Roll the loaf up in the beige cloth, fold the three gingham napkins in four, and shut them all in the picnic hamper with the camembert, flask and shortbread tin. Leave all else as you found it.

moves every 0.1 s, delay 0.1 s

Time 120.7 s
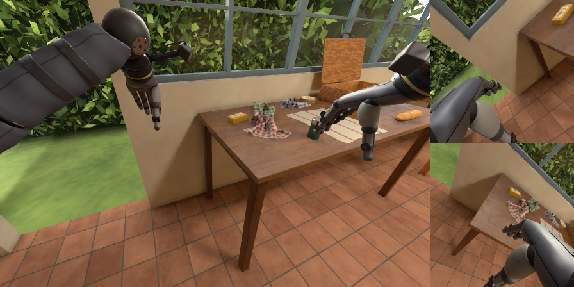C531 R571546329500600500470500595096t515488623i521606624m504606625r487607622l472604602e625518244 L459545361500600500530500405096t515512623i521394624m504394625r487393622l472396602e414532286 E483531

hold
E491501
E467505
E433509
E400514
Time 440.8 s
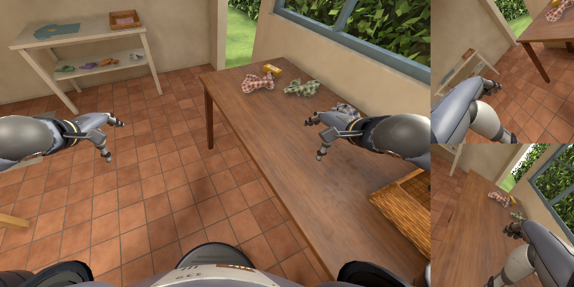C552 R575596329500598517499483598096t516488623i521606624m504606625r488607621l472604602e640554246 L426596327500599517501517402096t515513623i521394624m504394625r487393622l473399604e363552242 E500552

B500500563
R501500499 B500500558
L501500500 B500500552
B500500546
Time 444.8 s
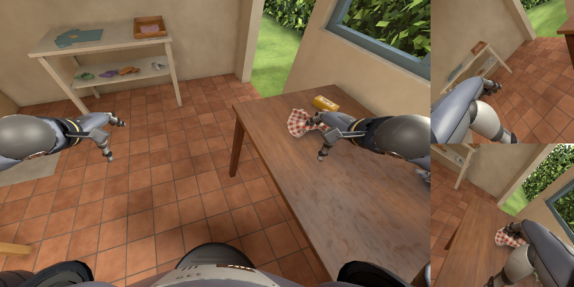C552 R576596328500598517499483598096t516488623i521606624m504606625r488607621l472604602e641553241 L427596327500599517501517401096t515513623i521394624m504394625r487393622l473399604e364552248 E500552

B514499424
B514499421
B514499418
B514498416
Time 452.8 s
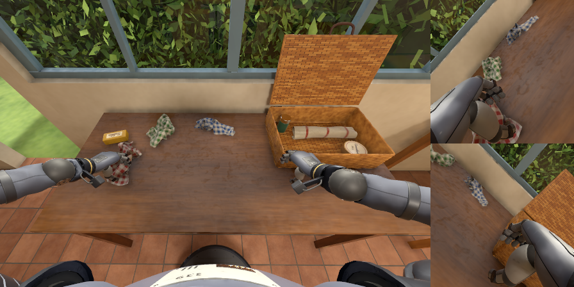C552 R568633322497598517481483597060t515509624i521584625m504585625r488585621l473587609e639564249 L407648329501600506462506408054t515487624i521419625m504419625r487418622l473416609e363557247 E500552

R496502497500498500500 L493509501499514501500
R497502497500498500500 L494509501499513501500
R496502497500498500500 L494509501498515501500
R496502497500497500500 L494510501498516501500
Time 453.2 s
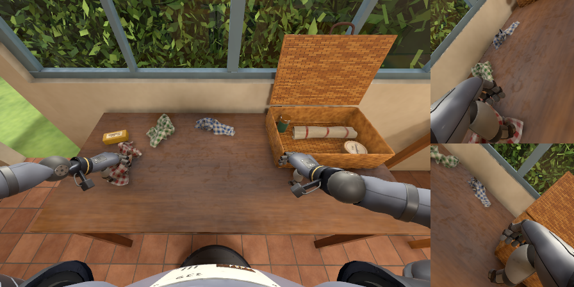C552 R566634321496598517478482596060t515509624i521584625m504585625r488585621l473587609e639564249 L404652330501600504443504418054t515488624i521419625m504419625r487418622l473416609e364557250 E500552

R496502497500497500500 L493510501499517501500
R496503497500497500500 L493511501499518501500
R496503496 L493511501499518500500
R496503497499498500500 L493511502499518500500
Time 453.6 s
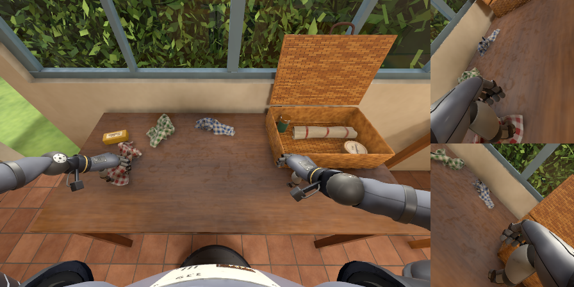C552 R565635320496598517474482595060t515509624i521584625m504585625r488585621l473587609e638565249 L401656330500600502427501432054t515488624i521419625m504419625r487418622l473416609e365560255 E500552

R495502497499497500500 L493512502499516501500
R496502497500497500500 L494513502499515501500
R496502496500497500500 L495514501500513500500
R496503496500497500500 L496515501500512500500
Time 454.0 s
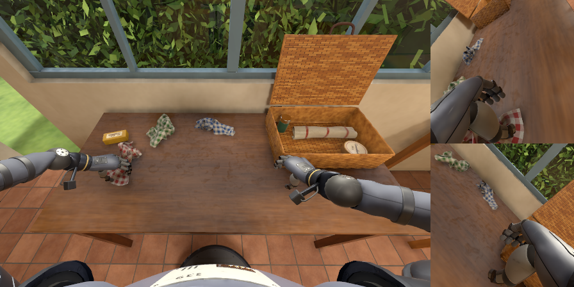C552 R562637318495599516470483594060t515509624i521584625m504585625r488585621l473587609e638566249 L398662331500600500411500454054t515488624i521419625m504419625r487418622l473416609e367564261 E500552

R496502496 L496515501500510501500
R496502497500498500500 L496514501500509501500
L497509501500506500500
R499501499 L499505500500504500500
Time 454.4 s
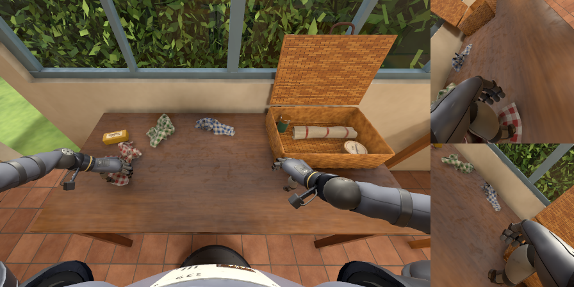C552 R561638317495599516467483593060t515509624i521584625m504585625r488585621l473587609e638566249 L396668331500600500405500468054t515488624i521419625m504419625r487418622l473416609e370569266 E500552

hold
hold
hold
L500502500
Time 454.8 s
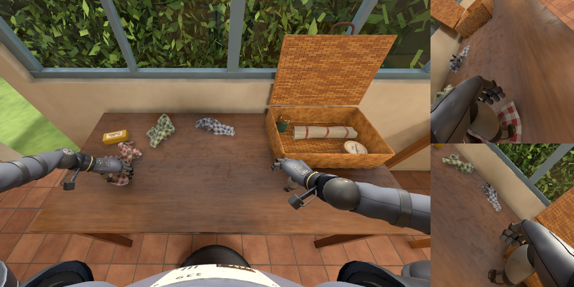C552 R560638317495599516467483593060t515509624i521584625m504585625r488585621l473587609e638566249 L396669331500600500405500470054t515488624i521419625m504419625r487418622l473416609e371570267 E500552

L500504500e502499506
L501506500e502501505
L501507501500500501500
L501510500499500501500
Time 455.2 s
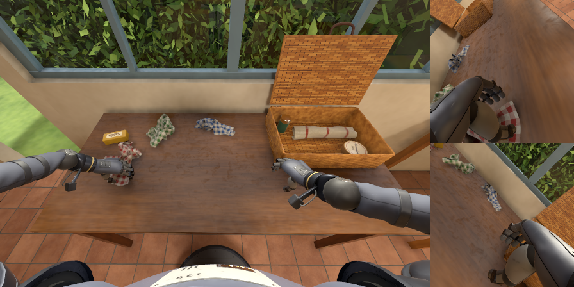C552 R560638317495599516467483593060t515509624i521584625m504585625r488585621l473587609e638566249 L397671331500600500405500470054t515488624i521419625m504419625r487418622l473416609e372570268 E500552

L501509500499500501500
L501509500
L501508500500500501500
L501507500
